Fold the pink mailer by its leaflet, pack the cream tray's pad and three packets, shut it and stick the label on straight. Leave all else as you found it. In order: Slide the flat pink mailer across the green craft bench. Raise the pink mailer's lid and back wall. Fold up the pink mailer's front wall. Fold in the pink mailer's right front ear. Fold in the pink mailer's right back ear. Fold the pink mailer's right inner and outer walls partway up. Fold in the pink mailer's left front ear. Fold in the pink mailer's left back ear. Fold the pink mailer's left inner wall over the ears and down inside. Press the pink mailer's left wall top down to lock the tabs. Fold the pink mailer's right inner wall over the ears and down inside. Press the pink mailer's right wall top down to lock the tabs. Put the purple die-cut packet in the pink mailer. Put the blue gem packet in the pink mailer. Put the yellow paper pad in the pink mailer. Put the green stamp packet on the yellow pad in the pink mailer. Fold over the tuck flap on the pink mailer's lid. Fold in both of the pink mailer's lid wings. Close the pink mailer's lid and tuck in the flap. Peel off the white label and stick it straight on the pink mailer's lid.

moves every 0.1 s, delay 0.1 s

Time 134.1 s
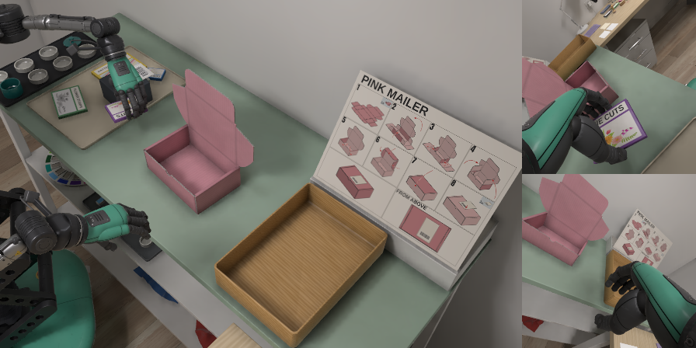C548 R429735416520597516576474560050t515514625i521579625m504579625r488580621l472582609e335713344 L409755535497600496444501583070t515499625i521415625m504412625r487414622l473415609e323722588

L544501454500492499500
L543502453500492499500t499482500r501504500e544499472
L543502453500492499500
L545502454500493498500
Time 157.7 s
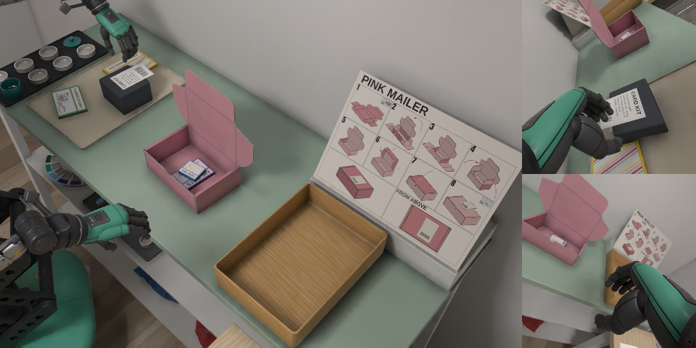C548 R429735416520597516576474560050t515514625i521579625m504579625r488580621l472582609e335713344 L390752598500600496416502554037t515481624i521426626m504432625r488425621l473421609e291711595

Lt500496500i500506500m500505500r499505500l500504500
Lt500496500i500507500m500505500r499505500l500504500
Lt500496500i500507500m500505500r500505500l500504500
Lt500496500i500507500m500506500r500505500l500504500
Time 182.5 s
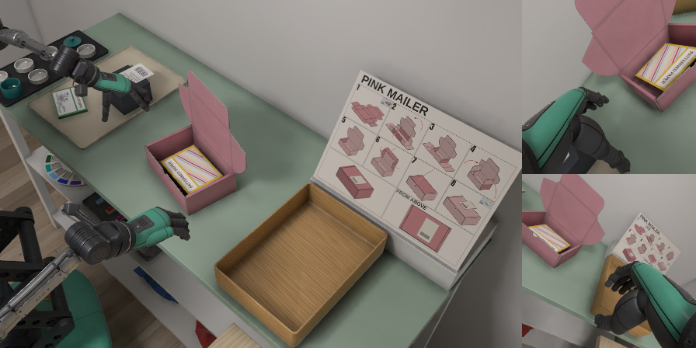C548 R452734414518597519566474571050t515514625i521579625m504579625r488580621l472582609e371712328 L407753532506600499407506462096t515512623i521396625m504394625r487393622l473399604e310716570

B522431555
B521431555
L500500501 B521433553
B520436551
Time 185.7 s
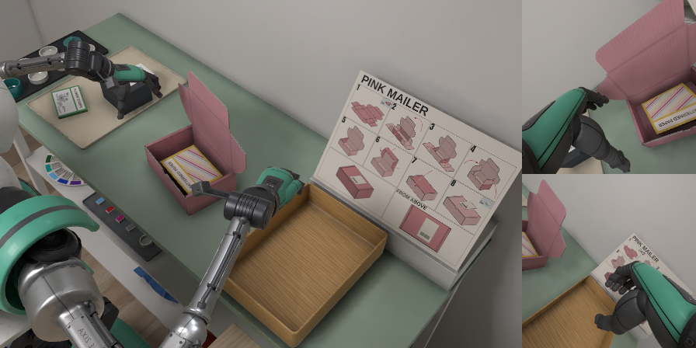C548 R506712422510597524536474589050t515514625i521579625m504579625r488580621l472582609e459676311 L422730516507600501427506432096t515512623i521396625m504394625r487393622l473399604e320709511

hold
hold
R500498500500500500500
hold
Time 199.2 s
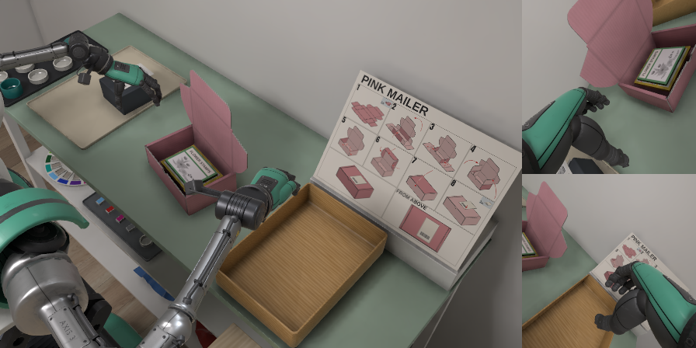C548 R503711420511597524539474588050t515514625i521579625m504579625r488580621l472582609e453672311 L414751541509600501401509491092t515507624i521400625m504400625r487399622l473401605e306707511

L497499495500497500500 B499515485
L497499495500497500500 B499516484
L497500495500497500500 B499517483
L497500495500496500500 B499517482
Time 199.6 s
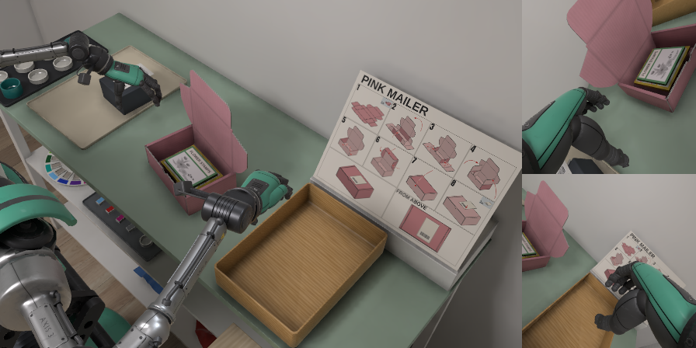C548 R499711418512597523544474586050t515514625i521579625m504579625r488580621l472582609e442672311 L414751540509600501401509492092t515507624i521400625m504400625r487399622l473401605e304706519

L496500496500496500500 B499517482
L497500495500497501500 B499517482
L497500495500497500500e495494501 B499517482
L497500495500497500500 B499517482
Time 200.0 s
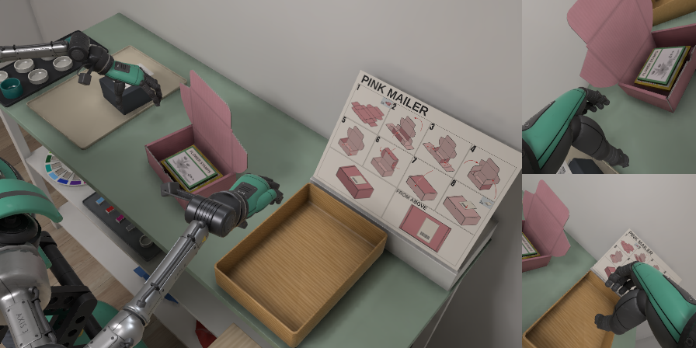C548 R494711416513597522548474584050t515514625i521579625m504579625r488580621l472582609e432672312 L414752540509600501401509492092t515507624i521400625m504400625r487399622l473401605e303705526

L497499495500497500500 B499517483
L497499495500497500500 B499516484
L497500496500497500500 B499515485
L497499496500497500500 B499513486
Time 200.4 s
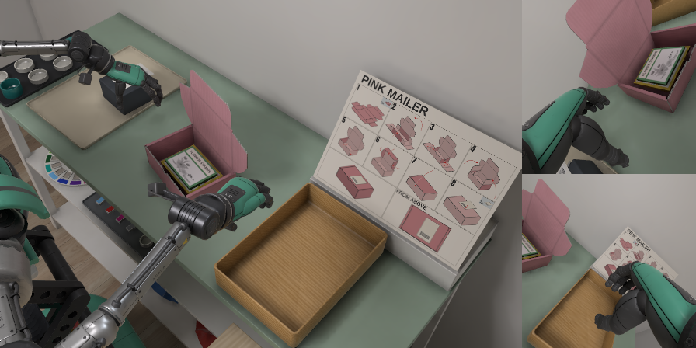C548 R490711414514597522551474582050t515514625i521579625m504579625r488580621l472582609e425672313 L414752540509600501401509492092t515507624i521400625m504400625r487399622l473401605e302704532

L498499496 B499512488
L498500496500498500500 B500510489
L498500497500498500500 B500509491
B500507492
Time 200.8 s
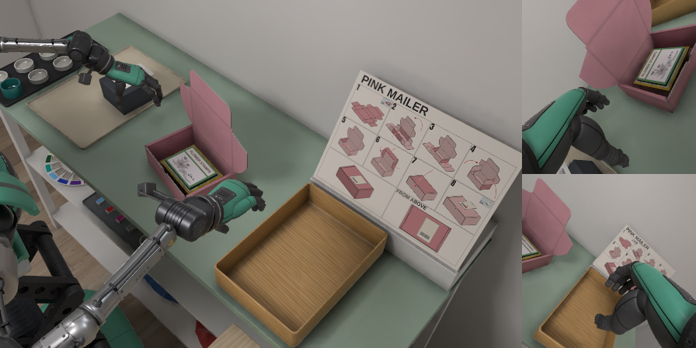C548 R487711413515597521554474580050t515514625i521579625m504579625r488580621l472582609e418672314 L414752540509600501401509492092t515507624i521400625m504400625r487399622l473401605e302703537

L500499498500499500500 B499506494
B500504496
hold
L500500500
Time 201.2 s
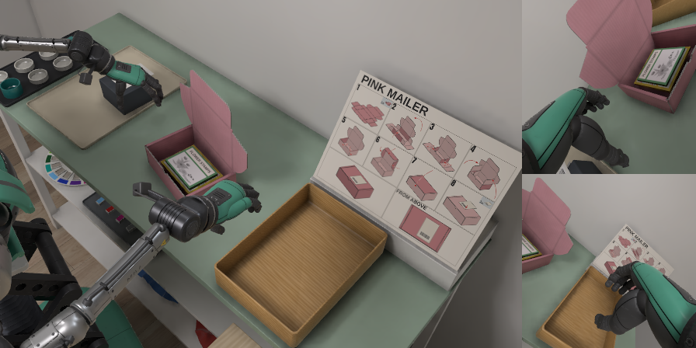C548 R485711412515597521556474579050t515514625i521579625m504579625r488580621l472582609e414672315 L415752540509600501401509492092t515507624i521400625m504400625r487399622l473401605e302703540

hold
hold
hold
hold
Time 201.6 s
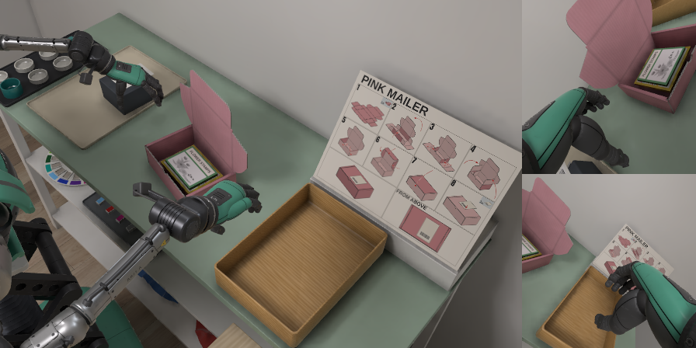C548 R485711412515597521556474579050t515514625i521579625m504579625r488580621l472582609e414672315 L415752540509600501401509492092t515507624i521400625m504400625r487399622l473401605e302703540

Li500499500
Lt500502500i500497500m500499500
Lt500504499i500496499m500497500r500498500l499497499
Lt500504499i500496499m500495500r500496500l499496498
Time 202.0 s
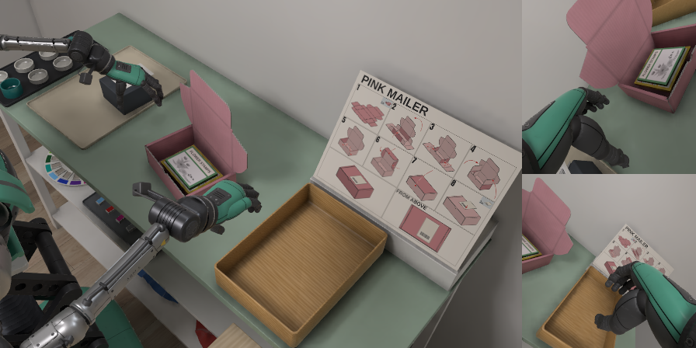C548 R485711412515597521556474579050t515514625i521579625m504579625r488580621l472582609e414672315 L415752540509600501401509492096t515509624i521397625m504399625r487398622l473401605e302703540

Lt500503499m500495500r500495500l499495497
hold
hold
Lt500501500
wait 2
R493499523500501500500t500503500i500497500m500497500r500498500l500498500 Lt500497501i500507501m500503500r500503500l500503502
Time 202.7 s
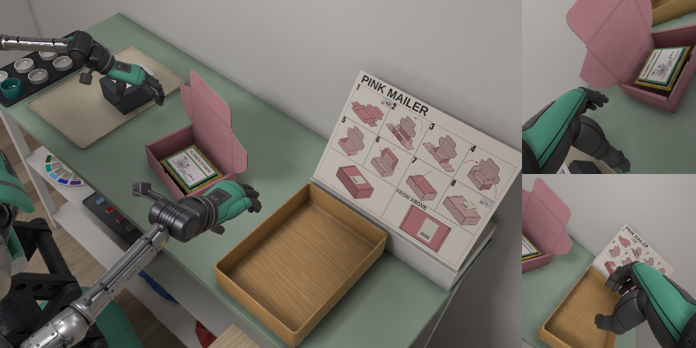C548 R485711412515597521556474579050t515514625i521579625m504579625r488580621l472582609e414672315 L415752540509600501401509492096t515513623i521394624m504394626r487393622l472398604e302703540

R485499547500502500500t500505500i500492500m500495500r500492500l500493500 Lt500492501i500512501m500508499r500508500l500508504
R481499561500503500500t500505500i500495500m500495500r500490500l500490500 Lt500487502i500515501m500511500r500512500l500511505
R482498561500504500500t500505500i500495500m500495500r500496500l500496500 Lt500488500i500512500m500512500r500512500l500510504
R482498560500504500500t500505500i500496500m500495500r500497500l500496500 Lt500489500i500505500m500513500r500512500l500505502
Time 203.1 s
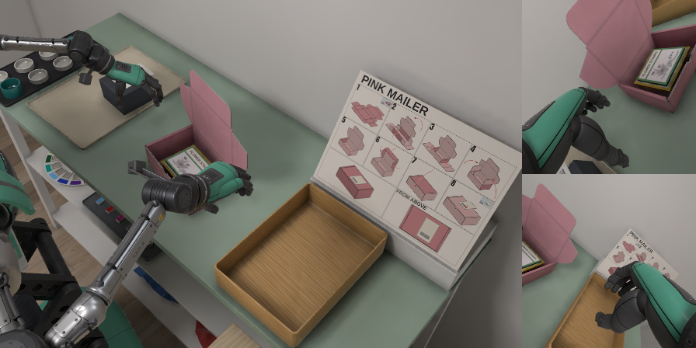C548 R480711427515597521558474577041t515518625i521574625m504575625r488573621l472576610e425678321 L415752540509600501401509492086t515505625i521406625m504401625r487401622l472405607e302703540

R482498559500503499500m500495500e547533551 Lt500490500i500505500m500511500r500510500l500504501
R482498558500503499500t500502500i500499500m500499500e542528557 Lt500497500m500501500
R482497559500503499500t500506499i500497500m500498500e537524564 Lt500492500i500508500m500501500l500502500
R482498559500504500500t500502500i500499500m500499500e530519567 Lt500498500i500502500m500502500
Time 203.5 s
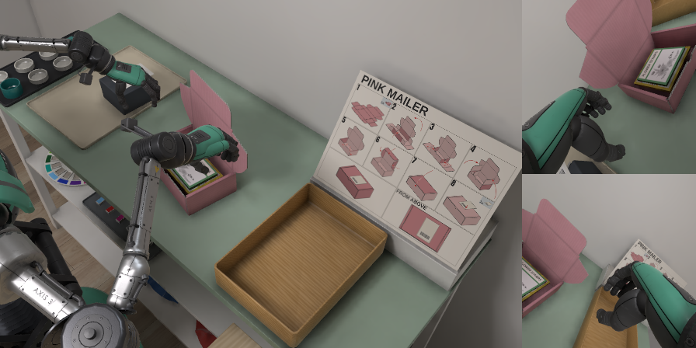C548 R473710451517597520562474574033t515522625i521570625m504570625r488571621l472572610e444691340 L415752540509600501401509492064t515493625i521414625m504414625r487414622l473413610e302703540

R483498560500504500500t500506499i500497500m500498500e523514569 Lt500494500i500502500
R487496560500504499500t500499500i500501500m501500500e517507569 Lt500501500i500498500
R491495560500504499500i500501500
R497493560500505499500m500501500
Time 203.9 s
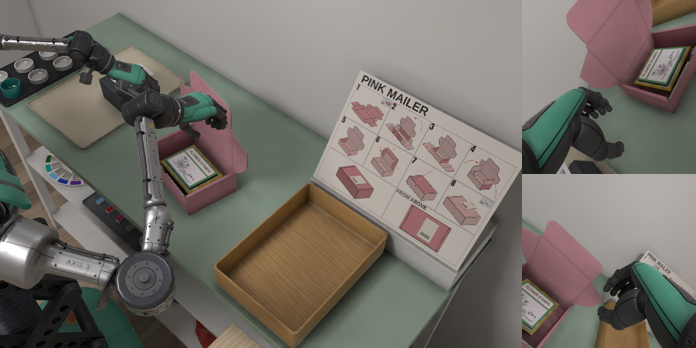C548 R467709476517597519566475570026t515527624i521568625m504569625r488570621l472572610e454697368 L415752540509600501401509492057t515488625i521417625m504415625r487415622l473413609e302703540

R501492560501506500500
R504492560501507500500
R504492556501506499500
R503494537500504499500
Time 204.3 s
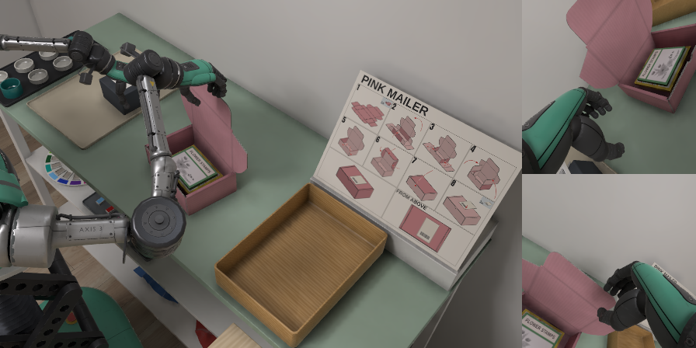C548 R466705503519597517573475564030t515525624i521569625m504570625r488570621l472572610e453694402 L415752540509600501401509492059t515490625i521416625m504415625r487415622l473413609e302703540

hold
hold
hold
hold
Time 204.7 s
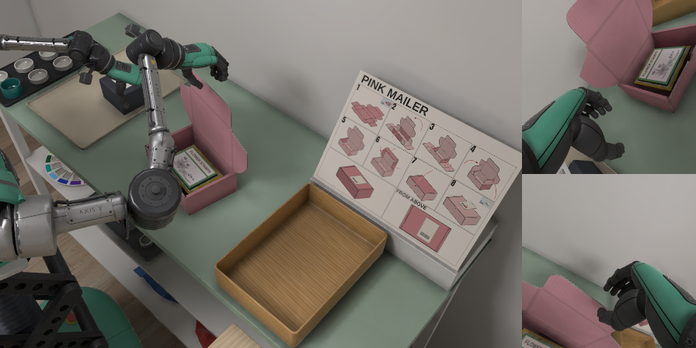C548 R467704510520597516574475562030t515525624i521569625m504570625r488570621l472572610e451693406 L415752541509600501401509492059t515490625i521416625m504415625r487415622l473413609e302703540

R501510501e501502496
R503520501e501506494
R504526499
R504524499t500502500i500497500m500497500r500498500l500497500
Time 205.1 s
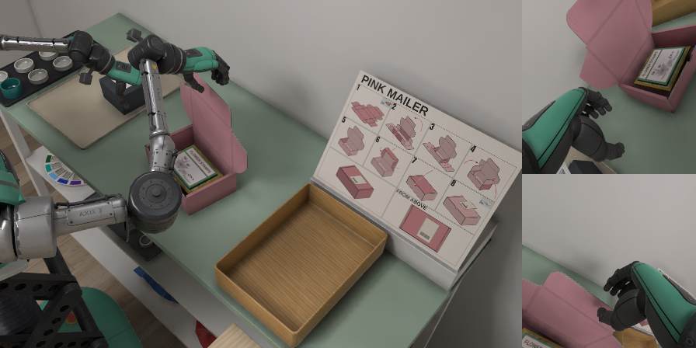C548 R467708510520597516574474562030t515525624i521569625m504570625r488570621l472572610e452694405 L415752541509600501401509492059t515490625i521416625m504415625r487415622l473413609e302703540

R503516499t500504500i500495500m500495500r500496500l500495500
Rt500504500i500495500m500495500l500495500
Rt500504500i500495500m500495500r500496500l500494500
Rt500504500i500495500m500495500r500496500l500494500
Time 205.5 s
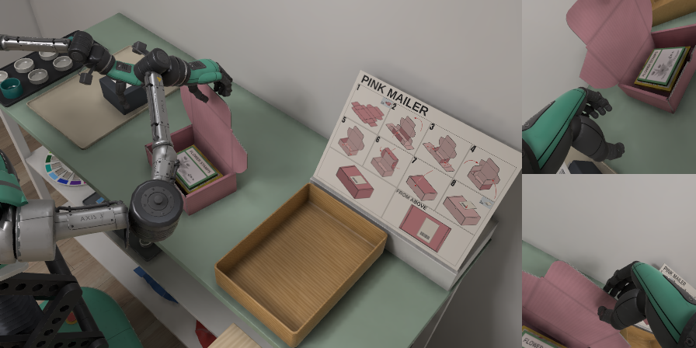C548 R469715509520597516574474562022t515528624i521565625m504565625r488567621l472567610e451698403 L415752540509600501401509492059t515490625i521416625m504415625r487415622l473413609e302703540

Ri500495500m500495500r500496500l500494500
Rt500503500i500494500m500495500r500496500l500494500
Rt500504500i500494500m500495500r500496500l500494500
Rt500504500i500494500m500495500r500496500l500494500
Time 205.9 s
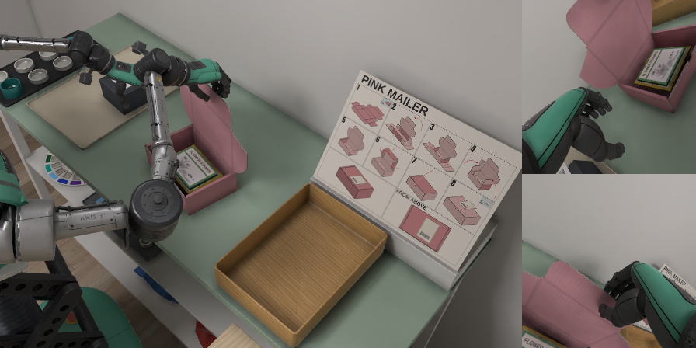C548 R468715509520597516574474562013t515532624i521559626m504560625r488563621l472561610e451698403 L415752540509600501401509492059t515490625i521416625m504415625r487415622l473413609e302703540

Rt500504500i500494500m500495500r500496500l500494500
Rt500504500i500494500m500494500r500496500
Rt500504500r500496500
R498500499501500499500t500502500i500498499r500496500
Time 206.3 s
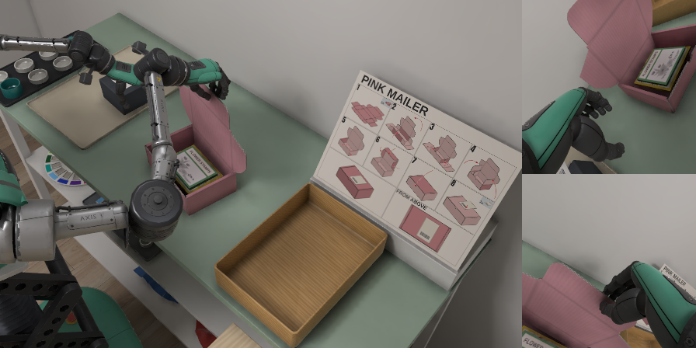C548 R468715510520597516574474562002t515536624i521553626m504552626r488557621l472553610e451698403 L415752540509600501401509492059t515490625i521416625m504415625r487415622l473413609e302703540

R490503493505500494500t500507498i499494498m500499499r500491500l500496500
R480506486509500489500t501515494i499490496m500497497
R474508481511500486500t502521491i499487494m501495496
R473510481512500485500r500497499l501497499
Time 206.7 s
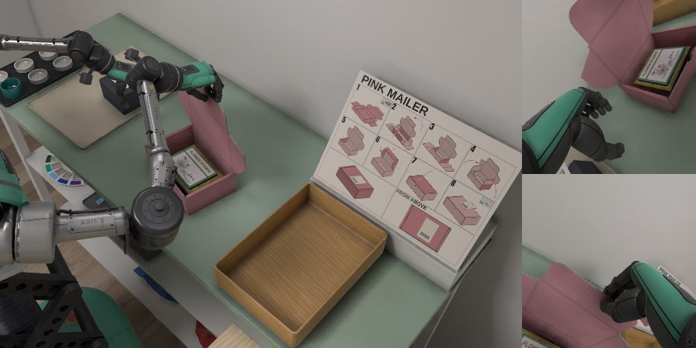C548 R464715506530592525571461559000t515538624i521551626m504551625r487550622l472550610e452702397 L415752540509600501401509492059t515490625i521416625m504415625r487415622l473413609e302703540

R476514483513500483500t502521492i499487495m501495498r501496498e499517477
R479518485515500482500t502520492e497519479
R484526489517500480500l501498499e493524481
R490533493518500479500e490528486
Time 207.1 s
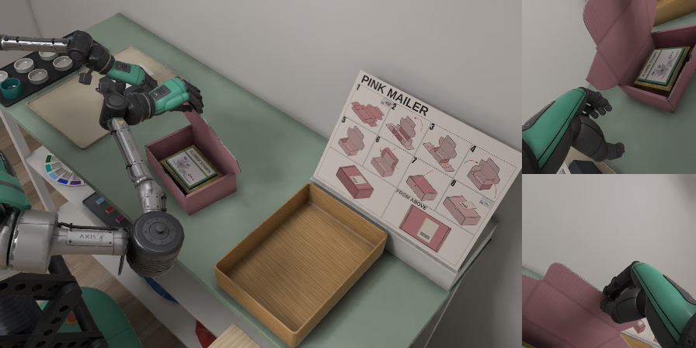C548 R455718500551575542557434548000t515538624i522551626m505551625r488550622l472550610e451709388 L415751540509600501401509492059t515490625i521416625m504415625r487415622l473413609e302703540

R501538501517500480500e489526493
R511537508515500483500e490522501
R517531513512499485500r500498499
R519527513510499487500
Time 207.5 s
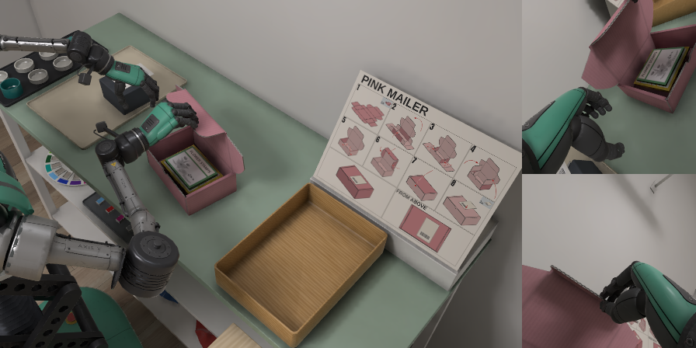C548 R456728501568546556536411529000t515537624i522551626m505552625r488550622l473548609e448717387 L415752540509600501401509492059t515490625i521416625m504415625r487415622l473413609e302703540

R520526514509500490500
R519525513507500492500t501517494i498490496m500495498r500498499
R512520509503499496500t500506498i499497499m500498499r500499500
R505514504t500500499i500499500m500499500r500499500l500501500
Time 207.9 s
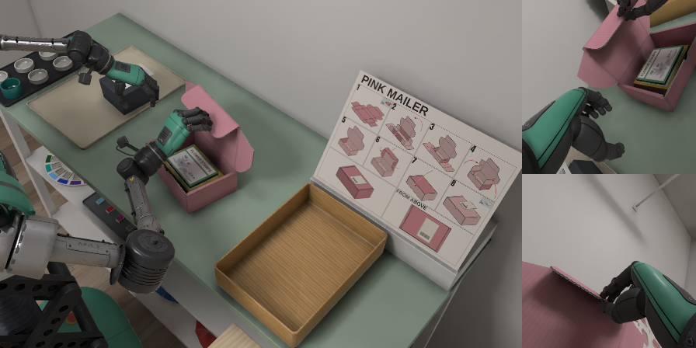C548 R463733505574528561521404518002t515536625i523552626m505554625r487552622l473548609e445721392 L414751540509600501401509492059t515490625i521416625m504415625r487415622l473413609e302703540

Rt500500499i500500499m500499500r501499499l500502500
Rt500500499i500500499m500500499r501500499l500503500
Rt500500499i500504501m500500499r500502499l500503500
Rt500498500i500507499m500504499r500503498l498507500
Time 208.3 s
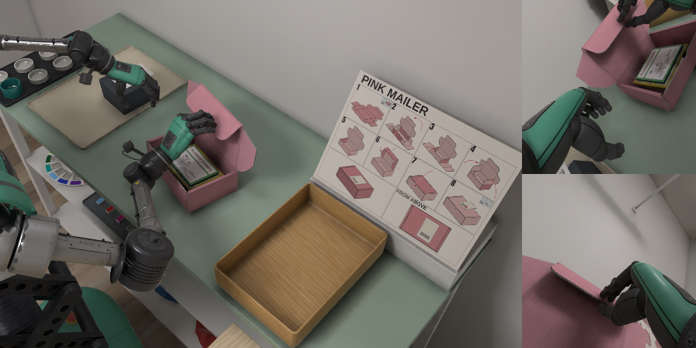C548 R464736506574527562520404517008t515531625i522553626m505556626r488553622l473550609e444722393 L415751540509600501401509492059t515490625i521416625m504415625r487415622l473413609e302703540

R501502501t500493500i500515498m500509500r500514499l499516501
Rt500494500i500514496m500510499r500512500l500514500
Rt500498500i499512496m500509499r500510501
Ri499502500m499505499r500503500l501504500
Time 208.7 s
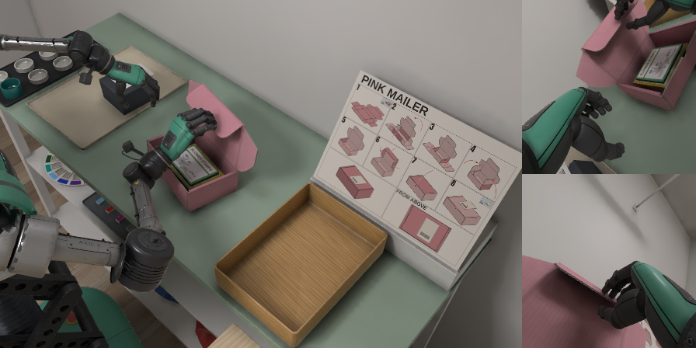C548 R464736507574527562521404518026t515526624i522568624m505567625r487565621l472565609e444722393 L415752540509600501401509492059t515490625i521416625m504415625r487415622l473413609e302703540

Rt500502500i499497502m499502500l500502500
Ri499495502m499499500r500499500
Rm500497500r500498500
Ri500496500m500496500
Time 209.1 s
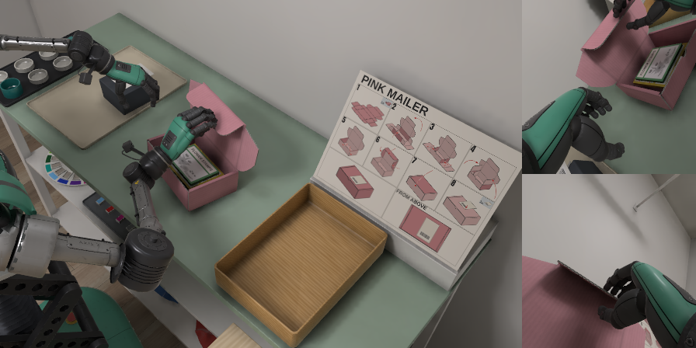C548 R464736507574528562521404518026t515528624i521568625m503570625r487567622l473567609e444722393 L415752540509600501401509492059t515490625i521416625m504415625r487415622l473413609e302703540

Ri500496500
R499499499499500501500i500496500m500497501
R492493492496500505500i500496499m501497500
R483485484492499509500t500497500i500500499m501501500r500503500l500504500e509490480
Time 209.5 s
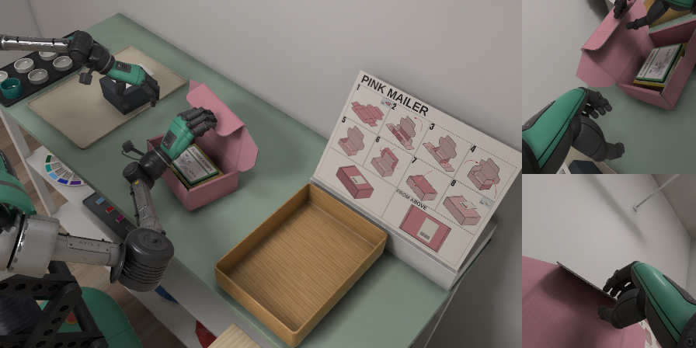C548 R464736506573529562522404519023t515528624i521566626m504567626r487566622l473568609e445721391 L415752540509600501401509492059t515490625i521416625m504415625r487415622l473413609e302703540

R477481478490497512500t500491500i500508500m501508500r500509500l500509500e511486474
R477481474490496512500t500486500i499516500m500515500r500511500l500512500e510485471
R487486468490493510500t500484500i499521500m500515500r500512500l500516500e510481460
R500491462491488508500m499511500r500512500l500511500e508473445
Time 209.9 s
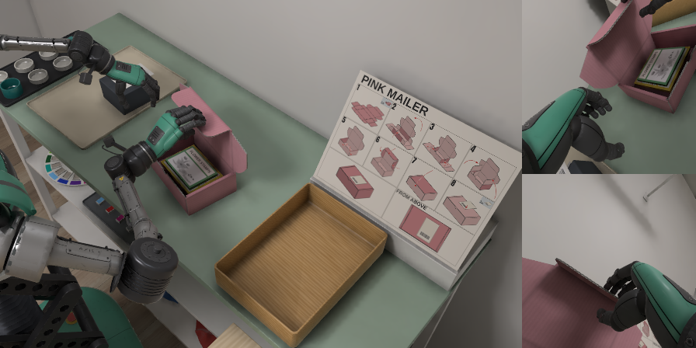C548 R456731498566546559534411531038t515521624i521573626m505573625r487573622l473576609e448717383 L415752540509600501401509492059t515490625i521416625m504415625r487415622l473413609e302703540

R517497456492483507500i500506500r500508500e502464428
R530501451493480506500i501499500e491460419
R538504449494478506500e481460423
R539505451495479507500t500505500i500498500m500497500r500497500l500497500e476465436 L501499501498499500500t500498500i500503500m500503500r500503500l500502500
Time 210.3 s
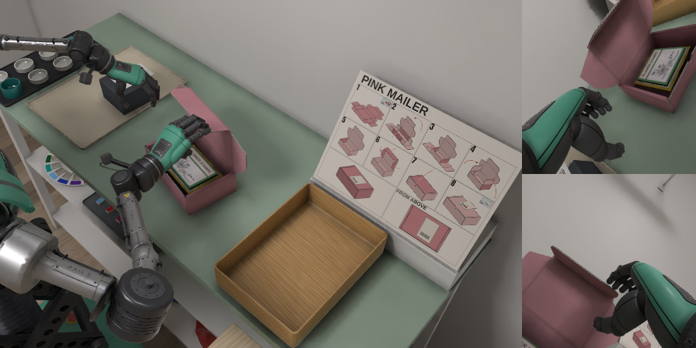C548 R460729482548559565533419548061t515510624i521586625m504584625r487584622l473587609e449704356 L415752541509600501401509492059t515490625i521416625m504415625r487415622l473413609e302703540

R537506460496483511500t500511500i500493500m500499500r500491500l500492500e479477458 L507495508490493497500t500492500i500508500m500508500r500508500l500508500
R535508472496489516500t500512500i500488500r500488500l500488500e486490477 L515492515481487493500t500489500i500512500m500512500r500512500l500511500
R532509486498497523500t500511500i500488500m500501500r500488500l500489500e496497494 L519491519475484491500t500489500i500512500m500512500r500512500l500511500
R529508496499503527500t500503500i500493500r500495500l500496500 L519491519474483491500t500491500i500505500m500505500r500505500l500504500
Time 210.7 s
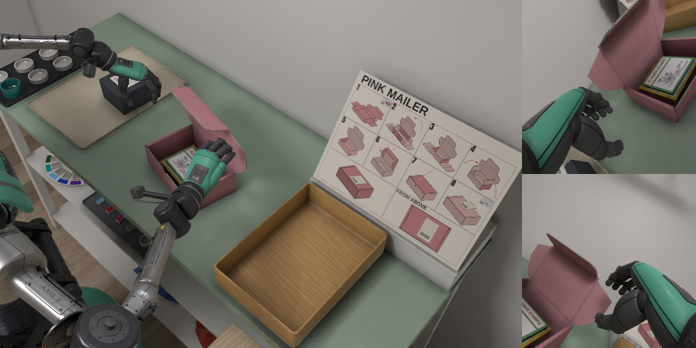C548 R475732465519569570533428562046t515519624i521577625m504583626r487575622l473577609e441694337 L419749543516598485403513479042t515482625i521425626m504425625r487424622l473422609e304704540

R526507503501506529500t500503500i500495500r500497500l500497500 L519491518474483491500t500497500i500503500m500504500r500504500l500504500
R526508504501507530500t500501500i500499500m500498500r500501500l500501500 L518491517474483491500t500501500m500501500
R526509504501508530500t501508498i500496499m500496499 L518491516474483491500t500497499i500504500m500503500
R526508503500508530500t500501500i500498500m500495500r500499500l500499500 L518491516474483490500t500498500i500501500m500501500
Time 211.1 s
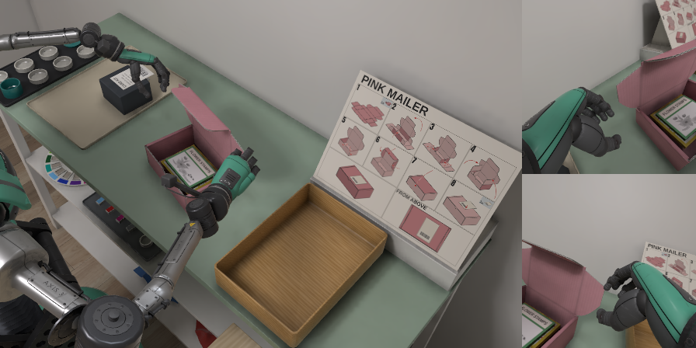C548 R485736466494571570564449558039t515523625i521571625m504583626r487571622l473574609e446691343 L427745550535583456413511452033t515478625i521430625m504430625r487430622l473427609e307709539

R525509503500508530500i500499500m500491500 L518492516474483490500t500495499i500502499
R526509504500508529500t500499500m500498500r500499500 L517493515476484492500t500500501i500499500
R526510504500508529500t501509498i500495499m500499499r500499500 L511495509485490495500t500501500
R524508503500507528500t500499500i500500501m500498500 L505498503494496498500
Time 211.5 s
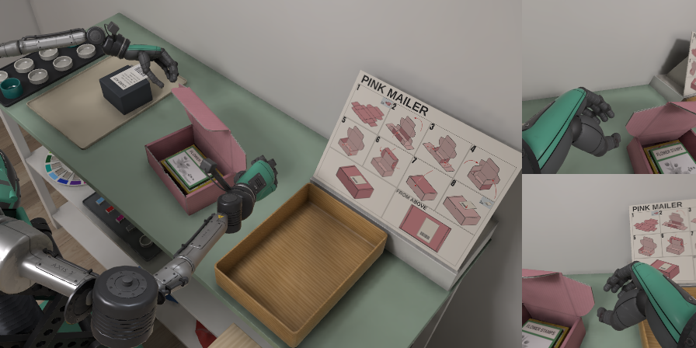C548 R493739468475566571583477551033t515525624i521569625m504576625r487570622l473573609e450685350 L434741555554562442425502433027t515474624i521432625m504431625r487430622l473428609e310713538

R515505502500504518500i500501500m500496500
Rt499495501
Rm500495500 L499500500
Rt500504500i500498500m501500500
